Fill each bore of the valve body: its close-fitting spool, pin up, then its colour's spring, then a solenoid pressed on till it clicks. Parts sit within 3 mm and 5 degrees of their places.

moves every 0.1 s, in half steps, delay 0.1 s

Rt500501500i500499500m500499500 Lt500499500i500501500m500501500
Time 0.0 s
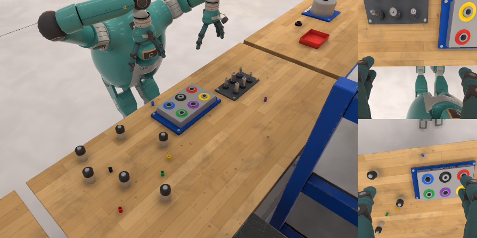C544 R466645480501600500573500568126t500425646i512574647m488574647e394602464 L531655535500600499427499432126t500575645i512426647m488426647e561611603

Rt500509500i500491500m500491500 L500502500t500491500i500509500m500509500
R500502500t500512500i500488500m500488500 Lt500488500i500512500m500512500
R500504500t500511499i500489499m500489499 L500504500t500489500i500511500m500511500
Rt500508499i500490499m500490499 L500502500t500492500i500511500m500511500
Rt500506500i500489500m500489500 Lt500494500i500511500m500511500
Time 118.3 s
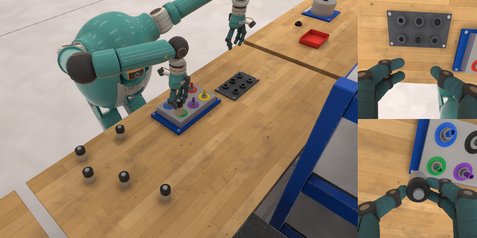C544 R497672450500600500547500588025t500478644i512521646m488521646e429615422 L559659533500600500431500427040t500529645i512472647m488473646e542620603

R563488589
R563488589
R565490587
R565496587e564502580
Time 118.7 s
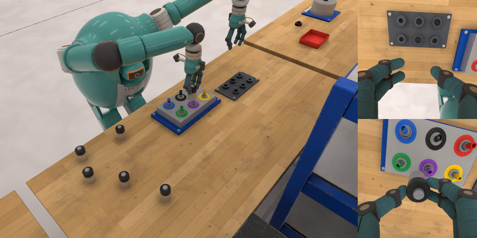C544 R512669469500600500547500588025t500478644i512521646m488521646e445613436 L559659533500600500431500427040t500529645i512472647m488473646e542621603

R559506581e558502583
R542516560e542510560
R524524535
R511518512
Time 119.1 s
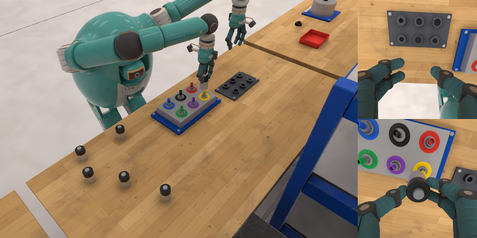C544 R524670486500600500547500588025t500478644i512521646m488521646e457614452 L559659533500600500431500427040t500529645i512472647m488473646e542620603

R503506503
hold
hold
R497506500503500497500
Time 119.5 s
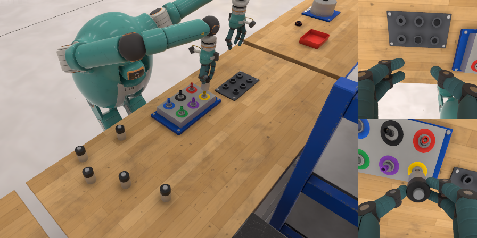C544 R525673488500600500547500588025t500478644i512521646m488521646e459616454 L559659533500600500431500427040t500529645i512472647m488473646e542620603

R494514500506500497500
R496526498t500537480i500469485
R499534499
R500536500
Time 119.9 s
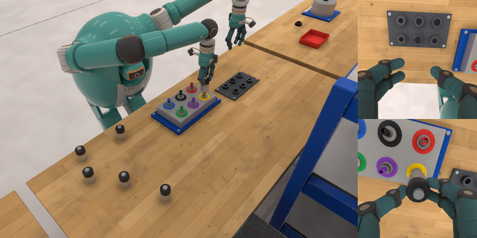C544 R525676488501600503547497588025t500478644i512521646m488521646e458618451 L559659533500600500431500427040t500529645i512472647m488473646e542620603

R501530501
R500522500
R499516499
R500514500
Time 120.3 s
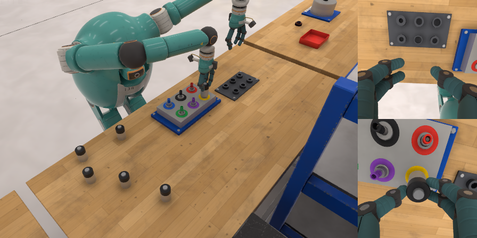C544 R525683488501600503547497588025t500478644i512521646m488521646e459621450 L559659533500600500431500427040t500529645i512472647m488473646e542620603

R500516500
R500516500
R500522500
R500526500e501508499
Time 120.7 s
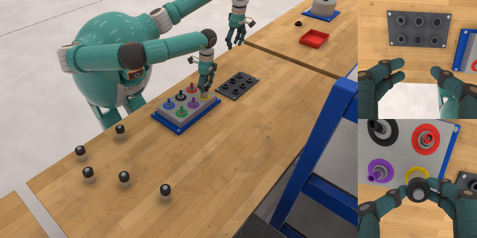C544 R525685488502600503547497588025t500478644i512521646m488521646e459622449 L559659533500600500431500427040t500529645i512472647m488473646e542620603

R499530499t500537479i500470486e500508497
R499530499
hold
hold
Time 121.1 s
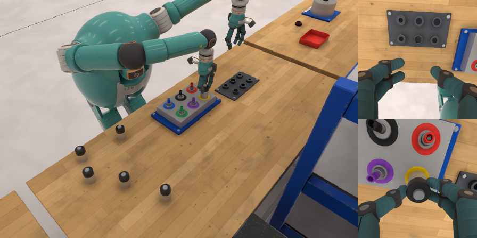C544 R525685488502600503547497588025t500479644i512521646m488521646e459622449 L559659533500600500431500427040t500529645i512472647m488473646e542620604

hold
R500516500
R500506500
R500500500
R500494500
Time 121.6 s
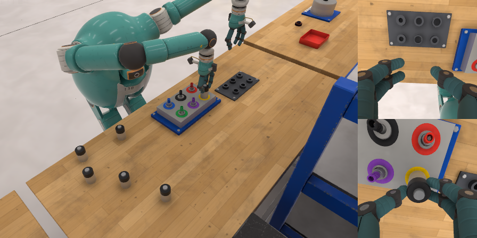C544 R525685488502600503547497588025t500479644i512521646m488521646e459622449 L559659533500600500431500427040t500529645i512472647m488473646e542620603

hold
R500494500
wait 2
R500498500t500520492i500484495m500484495
Rt500501500i500499500m500499500
R500500500t500499500i500501500m500501500
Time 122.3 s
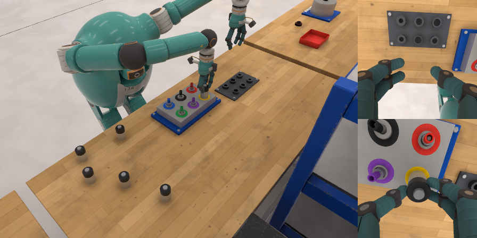C544 R525685488501600503547497588026t500478644i512522646m488522647e459622449 L559659533500600500431500427040t500529645i512472647m488473646e542620604

Rt500498500i500502500m500502500
Rt500497499i500503499m500503499
Rt500492500i500508500m500509500
Rt500489501i500510500m500510500
R499498501t500493501
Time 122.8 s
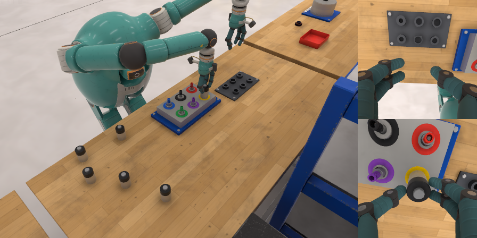C544 R525685488501600503547497588036t500473644i512526646m488526646e459622450 L559659533500600500431500427040t500529645i512472647m488473646e542620604

R500484500t500496501i500504500
R497464497t500499500
R482442489e479466489
R463430480e465452478
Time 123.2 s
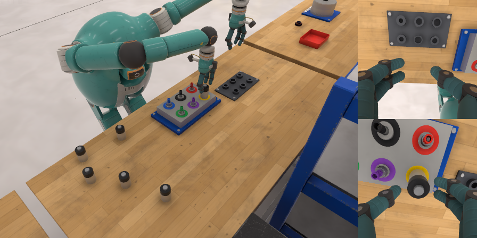C544 R524681488501600503547497588051t500465645i512534647m488534647e459620450 L559659533500600500431500427040t500529645i512472647m488473646e542620604

R438446465
R418474453
R410500447
R407512447499500501500e426490432
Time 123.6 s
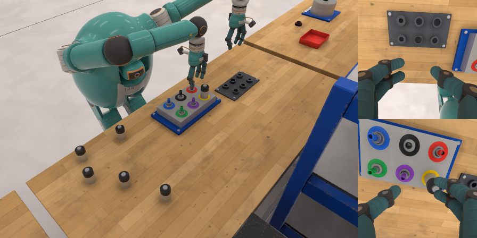C544 R512670481502600503547497588051t500465645i512534646m488534647e448612440 L559659533500600500431500427040t500529645i512472647m488473646e542621603

R407520450e422494436
R407520450e417498440
R407520447500500503500e417504446
R407522447e414508452
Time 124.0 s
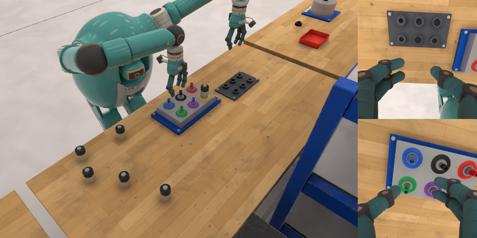C544 R492674470502600502547497588051t500465645i512534646m488534647e430611425 L559659533500600500431500427040t500529645i512472647m488473646e542620604

R408520449e410512456
R408520449499500501500e405512463
R408520449e401512469
R407522450e396516476
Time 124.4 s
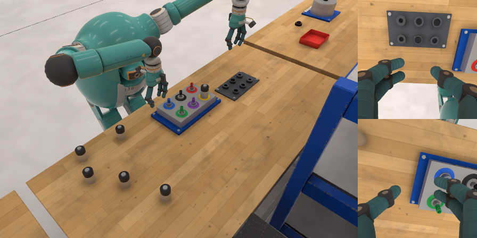C544 R472678459501600501547498588051t500465645i512534646m488534647e410613416 L559659533500600500431500427040t500529645i512472647m488473646e542621603

R407520450e394518486
R408520449498500504500
R411518449
R415518453499500501500
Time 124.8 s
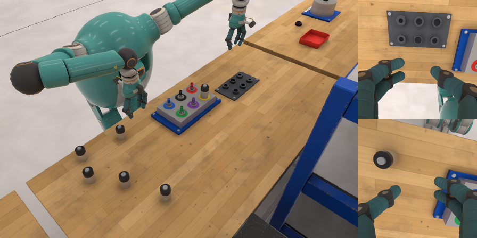C544 R452683448501600501547499588051t500465645i512534646m488534647e386617412 L559659533500600500431500427040t500529645i512472647m488473646e542621603

R433516464
R456510476
R478504488
R493502496
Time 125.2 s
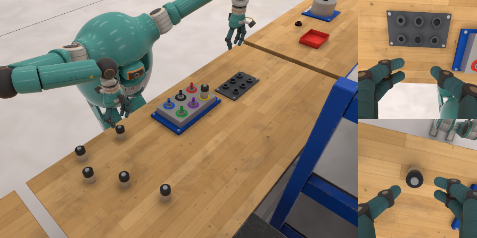C544 R437686440500600500547500588051t500465645i512534646m488534647e367621414 L559659533500600500431500427040t500529645i512472647m488473646e542621603

hold
hold
R506520497t500504500i500496500m500496500
R510540496t500505500i500495500m500495500
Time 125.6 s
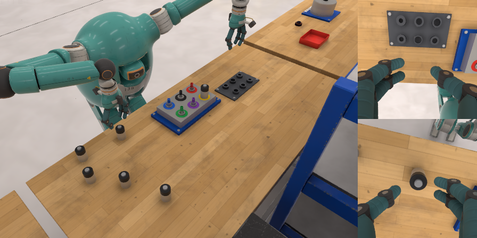C544 R436687439500600500547500588051t500465645i512534646m488534647e366622414 L559659533500600500431500427040t500529645i512472647m488473646e542621603

R506546497i500495500m500495500
R501542499t500509498i500493499m500493499
R500532500t500501500i500499500m500498500
R500518500e506496500
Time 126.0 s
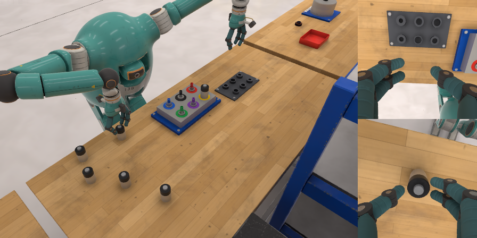C544 R437696438500600500547500588037t500473644i512527646m488527646e368624413 L559659533500600500431500427040t500529645i512472647m488473646e542621603

R499508501e501494501
hold
R500500500
hold
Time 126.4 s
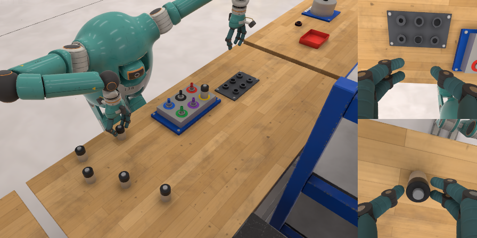C544 R437698439500600500547500588040t500471645i512528646m488527647e369624412 L559659533500600500431500427040t500529645i512472647m488473646e542620604

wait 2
Rt500505500i500495500m500495500
hold
Ri500495500m500495500
Rt500504500i500495500m500495500
Rt500505500i500499500m500495500
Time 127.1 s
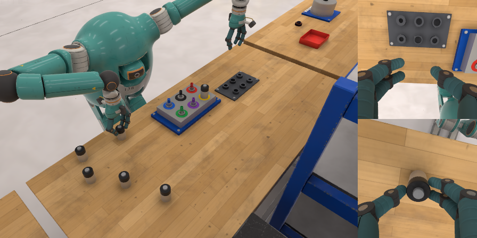C544 R437698439500600500547500588031t500475645i512524647m488523647e369624412 L559659533500600500431500427040t500529645i512472647m488473646e542620603

Rt500507498i500494498m500495498
Rt500522491i500483494m500483494
Rt500533482i500473489m500474488
R501492501t500532483
R503474503t500532484i500473489m500474489
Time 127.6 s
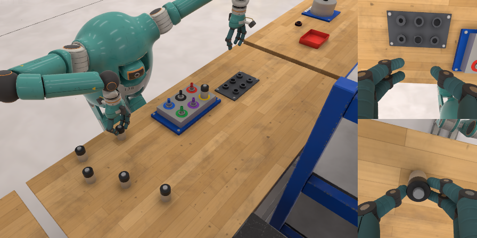C544 R437698438500600500547500588026t500478645i512522646m488521646e369624412 L559659533500600500431500427040t500529645i512472647m488473646e542620603

R517456512
R536442530
R554442546t500534481i500470487m500471487
R569450556t500536480i500468486m500469486
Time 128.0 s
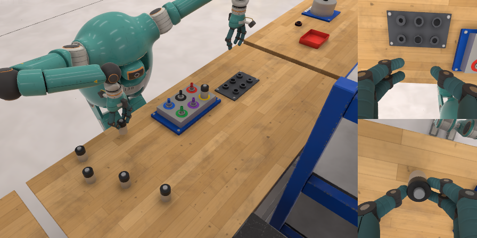C544 R441689442500600500547500588026t500479644i512522646m488521646e373621412 L559659533500600500431500427040t500529645i512472647m488473646e542620603

R576462564e610466504
R577468565e613468513
R577470565e610472521
R577472565e605476528
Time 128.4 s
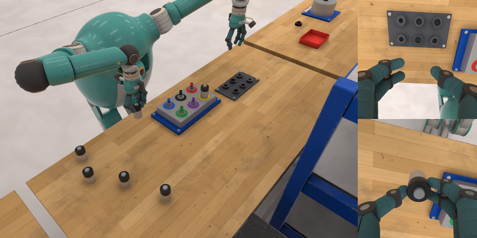C544 R456680455500600500547500588025t500479644i512522646m488521646e396614413 L559659533500600500431500427040t500529645i512472647m488473646e542620603

R578472567e602476536
R578472567e593476542
R578472567e592480549
R577472565e587486553
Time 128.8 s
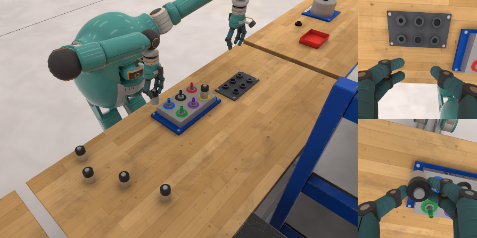C544 R474674469500600500547500588025t500479644i512522646m488521646e418609420 L559659533500600500431500427040t500529645i512472647m488473646e542620603

R577472565e580484560
R578472567
R580474565
R578478567
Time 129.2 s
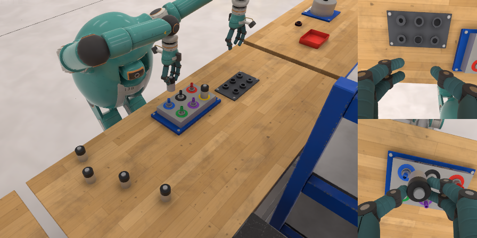C544 R491668483500600500547500588025t500479644i512522646m488521646e436606433 L559659533500600500431500427040t500529645i512472647m488473646e542621603

R577492565e567502575
R573510564e561508574
R555528547
R530540524
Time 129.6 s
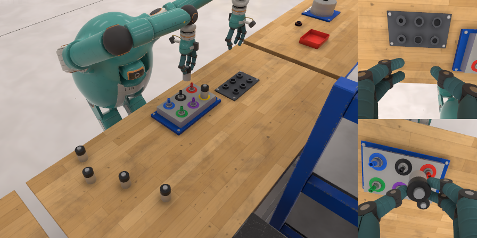C544 R507666497499600500547500588025t500479644i512522646m488521646e451607449 L559659533500600500431500427040t500529645i512472647m488473646e542621603

R511532506
R501516501
R499502501
hold
